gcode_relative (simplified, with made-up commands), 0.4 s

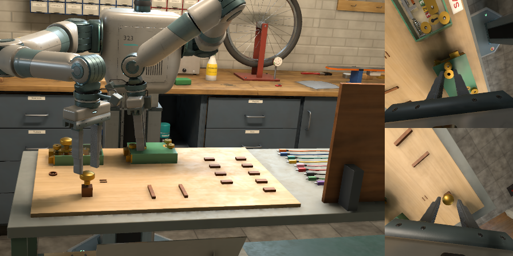R 714 -228 977, 0 0 -100, 71 -71 0, 52. L 446 -43 942, 4 13 -99, -96 26 0, 29. Base. Camera 2021 -291 1481, -93 24 -28, 23 97 7

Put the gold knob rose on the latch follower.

T2 G91 G1 X0.1 Y0.2 Z-1.3 A-4.5 B1.3 C0.0 S20.4
